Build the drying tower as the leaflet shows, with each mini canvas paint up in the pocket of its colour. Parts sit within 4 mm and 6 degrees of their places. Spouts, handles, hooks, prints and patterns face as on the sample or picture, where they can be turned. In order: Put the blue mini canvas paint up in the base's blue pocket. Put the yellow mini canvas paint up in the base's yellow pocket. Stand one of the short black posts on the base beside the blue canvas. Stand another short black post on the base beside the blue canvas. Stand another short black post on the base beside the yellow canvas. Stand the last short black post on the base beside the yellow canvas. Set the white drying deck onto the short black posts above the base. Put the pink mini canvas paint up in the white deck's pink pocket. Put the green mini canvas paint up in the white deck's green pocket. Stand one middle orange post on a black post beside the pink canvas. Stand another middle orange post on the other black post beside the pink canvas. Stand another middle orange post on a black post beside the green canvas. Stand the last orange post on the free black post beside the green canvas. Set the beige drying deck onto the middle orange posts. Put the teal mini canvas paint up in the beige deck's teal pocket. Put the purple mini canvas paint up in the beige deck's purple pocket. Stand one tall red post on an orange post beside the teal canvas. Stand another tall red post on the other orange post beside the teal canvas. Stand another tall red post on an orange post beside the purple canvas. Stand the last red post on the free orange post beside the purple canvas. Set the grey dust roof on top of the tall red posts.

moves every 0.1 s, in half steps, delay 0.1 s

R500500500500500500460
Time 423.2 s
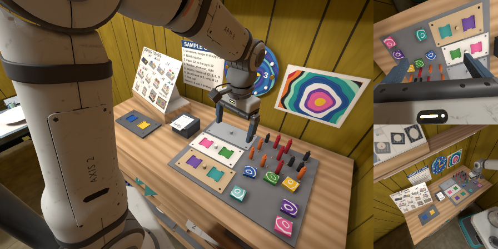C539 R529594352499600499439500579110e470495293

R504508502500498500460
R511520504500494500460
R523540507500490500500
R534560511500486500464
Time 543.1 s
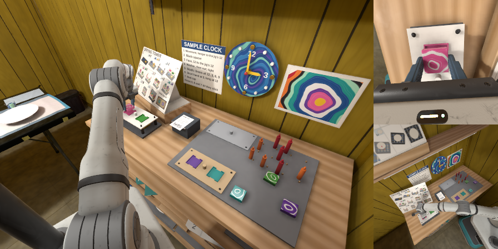C539 R405643465481598510562505578048e435560371

R500508500
hold
R500502500
hold
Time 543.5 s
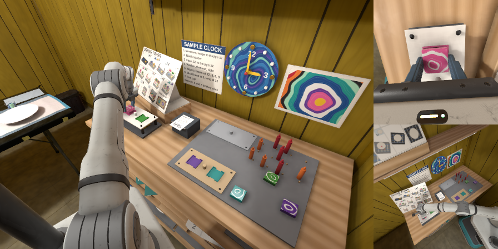C539 R405644465480598510562505578048e435561371

hold
hold
R500504497
R500508497500502500500
R500508497
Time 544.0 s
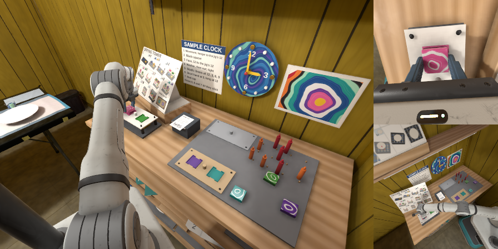C539 R405645464481598510563505578048e435561371

R502508499
R503506500
R503506500500500497500
R502504499502500496500
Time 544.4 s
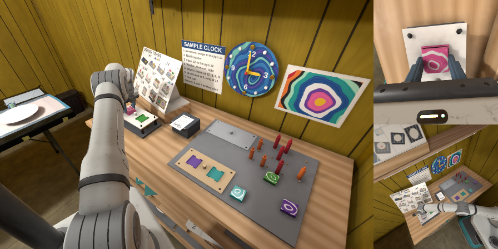C539 R405647464481598510563504578048e435561372

R499504498501500494500
R500504500501500494500
R500506500501500494500
hold
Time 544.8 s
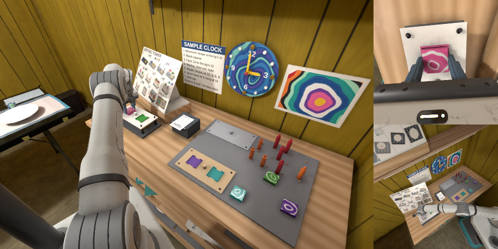C539 R405648464485598511563501578048e434562372

R497502500500500497500
hold
R500500500
hold
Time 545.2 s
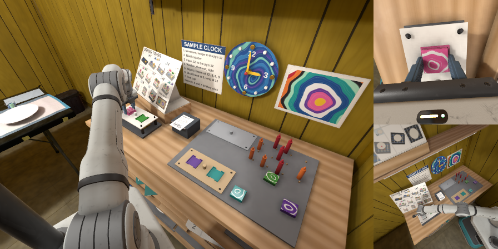C539 R405648464486598511563500578048e434562371

hold
R500500500500500500510
R500500500500500500509
hold
hold
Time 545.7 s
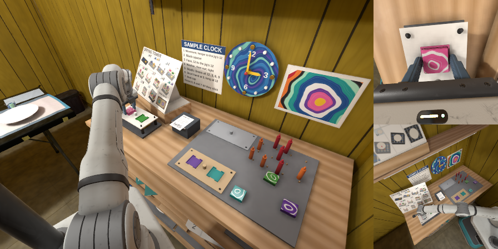C539 R405648464486598511563500578057e434562372

R500490500
R500476500
R508456494500498500500
R522440485500494500500
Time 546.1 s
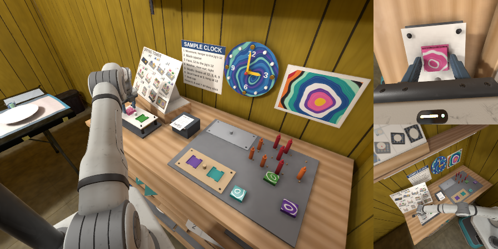C539 R406644464486598511562500578057e434559371

R543438471499488498504
R566452455499482498500
R585470446499480498500
R592482440498478497500
